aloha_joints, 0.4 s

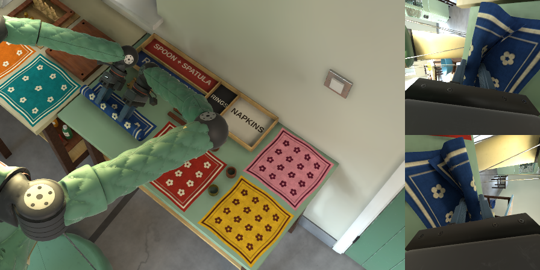R joints 78 34 -111 89 132 -86 -31, 623 -113 54, -80 21 -56, -54 14 83, 29. L joints 77 16 -109 76 122 -104 -45, 657 7 54, -80 22 -56, 54 -15 -83, 29. Torso joints 735. Base. Camera -161 -813 1809, 43 19 -88, 42 -91 0
[1.347, 0.271, -1.910, 1.330, 2.136, -1.823, -0.781, 0.27, 1.369, 0.594, -1.944, 1.558, 2.307, -1.497, -0.547, 0.26, 0.735, 0.000, 0.000, 0.000]

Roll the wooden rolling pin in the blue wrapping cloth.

[1.333, 0.269, -1.914, 1.322, 2.125, -1.812, -0.785, 0.18, 1.361, 0.586, -1.958, 1.547, 2.307, -1.484, -0.560, 0.18, 0.734, 0.000, 0.000, 0.000]
